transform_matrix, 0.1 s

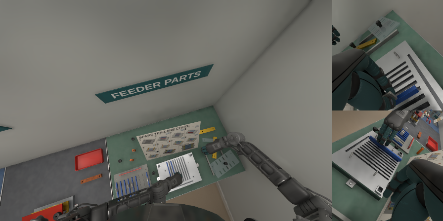R 251 -297 143, 0 0 -100, -38 93 0, 42, tips 15 19 124, 21 75 125, 4 76 125, -12 76 122. L 67 -69 76, 6 -3 -100, -34 94 -5, 0, tips 15 -41 123, 21 -55 125, 4 -57 125, -13 -51 122. Base. Head 0 69. Camera 216 0 992, 36 0 -93, 0 -100 0
right matrix: -0.926 -0.378 0.001 0.251 -0.378 0.926 -0.004 -0.297 0.001 -0.004 -1.000 0.143; gripper: 0.042; thumb: 0.015 0.019 0.124; index: 0.021 0.075 0.125; middle: 0.004 0.076 0.125; ring: -0.012 0.076 0.122
left matrix: -0.939 -0.338 0.058 0.067 -0.340 0.940 -0.030 -0.069 -0.044 -0.048 -0.998 0.076; gripper: 0.000; thumb: 0.015 -0.041 0.123; index: 0.021 -0.055 0.125; middle: 0.004 -0.057 0.125; ring: -0.013 -0.051 0.122
base: 0.000 0.000 0.000
head: 0.000 1.201

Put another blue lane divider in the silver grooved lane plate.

right matrix: -0.926 -0.378 0.001 0.251 -0.378 0.926 -0.003 -0.297 0.000 -0.003 -1.000 0.142; thumb: 0.015 0.018 0.124
left matrix: -0.939 -0.336 0.077 0.068 -0.339 0.940 -0.032 -0.069 -0.061 -0.056 -0.997 0.065; thumb: 0.017 -0.053 0.119; index: 0.020 -0.045 0.121; middle: 0.004 -0.053 0.123
head: 0.002 1.198
